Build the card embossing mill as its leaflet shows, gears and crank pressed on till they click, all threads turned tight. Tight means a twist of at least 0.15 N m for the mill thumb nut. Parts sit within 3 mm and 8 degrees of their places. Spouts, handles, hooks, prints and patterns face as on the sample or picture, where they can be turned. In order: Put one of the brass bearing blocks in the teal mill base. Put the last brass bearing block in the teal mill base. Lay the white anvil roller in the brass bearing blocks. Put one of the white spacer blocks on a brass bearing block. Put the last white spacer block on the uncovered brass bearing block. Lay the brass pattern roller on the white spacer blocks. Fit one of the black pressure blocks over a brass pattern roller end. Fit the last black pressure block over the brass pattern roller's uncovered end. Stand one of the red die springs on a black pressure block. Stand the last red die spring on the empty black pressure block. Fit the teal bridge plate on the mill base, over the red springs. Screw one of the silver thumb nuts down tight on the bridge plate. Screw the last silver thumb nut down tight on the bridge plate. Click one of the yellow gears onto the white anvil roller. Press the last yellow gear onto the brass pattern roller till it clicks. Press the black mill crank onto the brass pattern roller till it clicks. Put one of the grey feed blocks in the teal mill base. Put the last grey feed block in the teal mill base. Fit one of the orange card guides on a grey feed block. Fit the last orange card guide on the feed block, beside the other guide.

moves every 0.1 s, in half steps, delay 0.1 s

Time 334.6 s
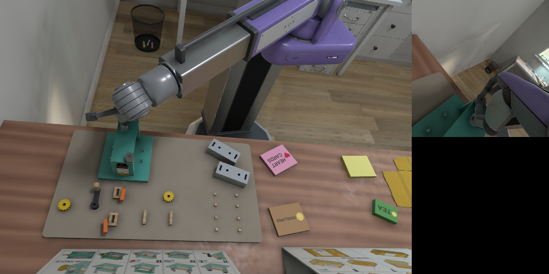C554 R475665371500600499471501596002t517531604i518564605m507532570r492529564l483531557e505612363

R496498502502490499500t500502499i500498499
R496498502502480499500t500499500i500501500r500499500
R499498503500468500500r500500501
R499500503500446500500t500499500i500501500r500500499
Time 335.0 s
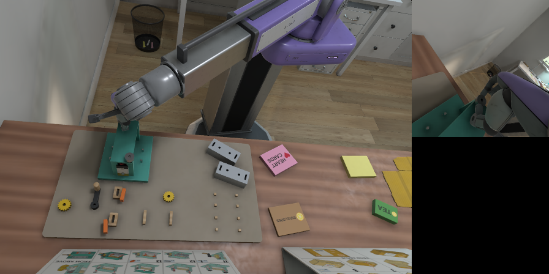C554 R474665371500600500458500591004t517530604i518565605m507532570r492528565l483531557e507612364

R501500502500426500500t500499500i500501500r500500499
R502498504500402500500t500496500i500503500r500500499
R500498504498386501500t499495500i499504500
R500498504498378501500t499495499
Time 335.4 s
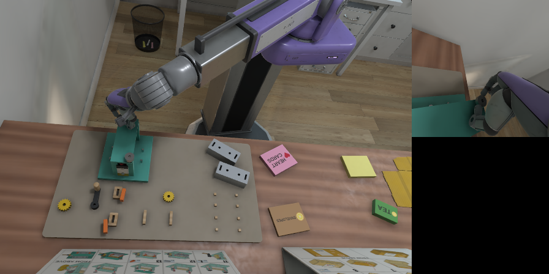C554 R474665371501600501412501547009t517526604i518568605m507532570r492528565l483531557e518611378

R501498502498378501500t499498500i499502500m500500503r500500502l500500502
R500498500498382501500i500501500m500502508r499501506l499501505
R498496501498390501500t500501500m500501511l499500506
R498496501498394501500m499502511l500500509
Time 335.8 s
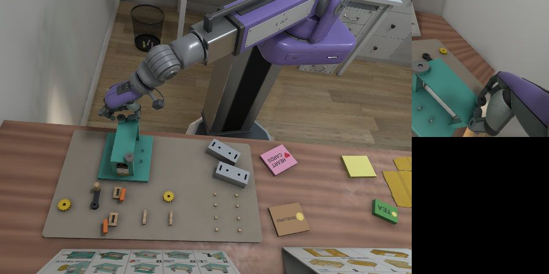C554 R474666372501600502403501476012t517524604i517570605m507533575r492529569l482531560e520611393

R497498499496392502500m499502509r500501503l500500505
R499498498496390500500m500501503r500501503l500501504
R498498496497384499500m500501503r500501503
R498496496497378499500m500501503r500501503l500501502
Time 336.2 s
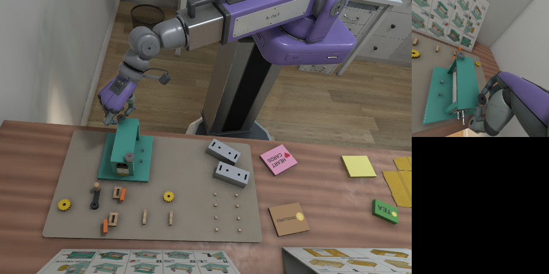C554 R473666371500600502456502410012t517525604i517570605m506535584r492530574l482532566e504611408

R498496496496376497500r500501503l500501502
R500496496498376496500m500501502r500501503l500501502
R502498495499374498500l500500504
R503498496499376498500m500501500
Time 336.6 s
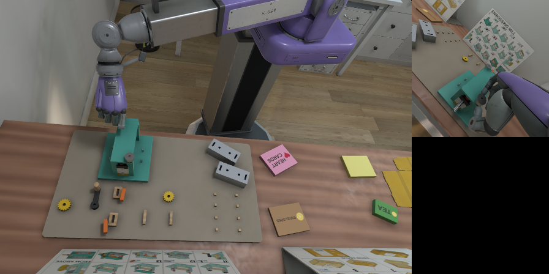C554 R473665371499600501531501405013t517525604i517570605m506536587r492531577l482533568e487612407

R503498496500376496500
R503498496503382496500
R503496496501398497500
R504496498501426497500
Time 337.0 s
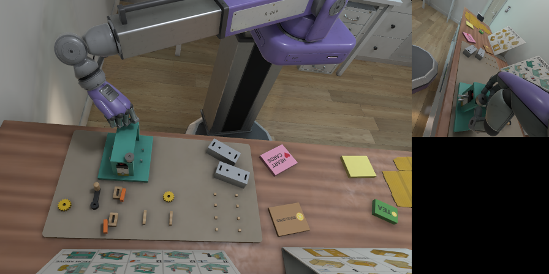C554 R473665370499600500595501467013t517525604i517570605m506536587r492532578l482532571e468612387

R502496499501460497500
hold
hold
hold
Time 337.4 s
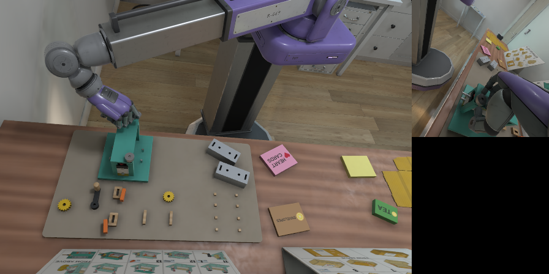C554 R473665370500600500599500484013t517525604i517570605m506536587r492532578l482532571e467612383

R504498500500506500500t501503500i500497500
R504498498500510500500t501505500i501495499
R502498499500520500500
R500498500500532500500i500495499
